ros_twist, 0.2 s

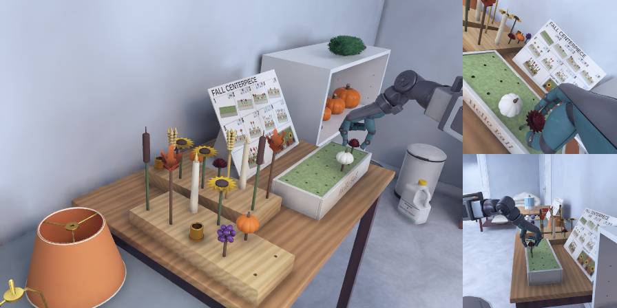R 452 -440 141, 0 -1 -100, 97 -26 0, 37, tips 15 18 122, 24 71 123, 6 70 123, -8 30 73, -18 32 65. Base. Camera 647 707 579, 14 -89 -42, -98 -20 9

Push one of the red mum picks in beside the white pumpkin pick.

twist: {linear: {x: -0.002, y: 0.003, z: -0.057}, angular: {x: 0.00, y: 0.00, z: 0.00}}
gripper: {position: 0.023}
thumb: {thumb_x: 0.000, thumb_y: 0.000, thumb_z: 0.000}
index: {index_x: 0.000, index_y: 0.000, index_z: 0.000}
middle: {middle_x: 0.000, middle_y: 0.000, middle_z: 0.000}
ring: {ring_x: 0.000, ring_y: 0.000, ring_z: 0.000}
little: {little_x: 0.000, little_y: 0.000, little_z: 0.000}
cmd_vel: {linear: {x: 0.000, y: 0.000}, angular: {z: 0.00}}
